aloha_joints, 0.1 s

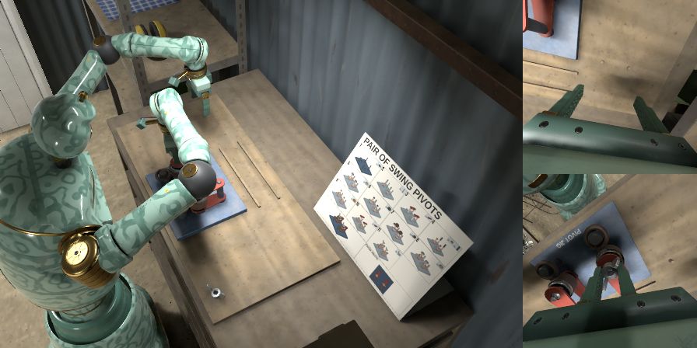R joints 122 -2 -90 90 -105 108 -107, 415 84 136, 0 0 -100, 28 96 0, 25. L joints 127 42 -103 86 146 -117 83, 562 261 157, 0 0 -100, -4 100 0, 90. Torso joints 228. Base. Camera 207 -960 1233, 28 59 -75, 90 -44 -1
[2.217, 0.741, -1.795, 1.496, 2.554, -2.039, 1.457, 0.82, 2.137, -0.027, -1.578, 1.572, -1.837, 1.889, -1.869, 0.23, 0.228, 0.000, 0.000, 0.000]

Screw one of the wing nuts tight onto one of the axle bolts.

[2.213, 0.741, -1.795, 1.495, 2.551, -2.037, 1.455, 0.82, 2.087, -0.027, -1.539, 1.572, -1.912, 1.944, -1.395, 0.00, 0.229, 0.000, 0.000, 0.000]
